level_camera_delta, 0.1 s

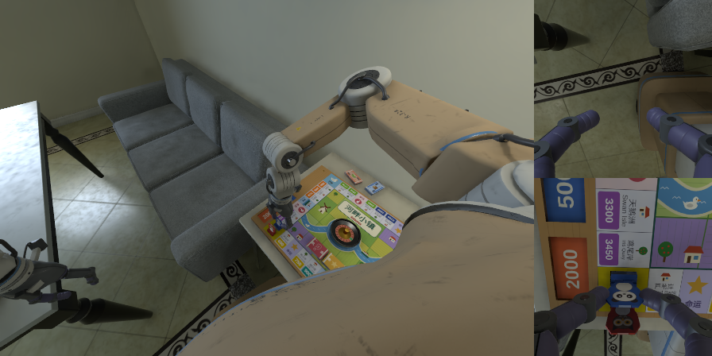R 42 575 277, 0 100 -1, 64 -1 -77, 26, tips 0 -21 145, 0 23 146. L -482 533 69, 0 100 0, 87 0 50, 43, tips 0 30 146, 0 -30 147. Base. Camera 639, 0 78 63, 100 0 0

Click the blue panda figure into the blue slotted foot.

R500508500500500500485t500525488i500463482 L500500500500500500501t500500500i500500500 B500500500
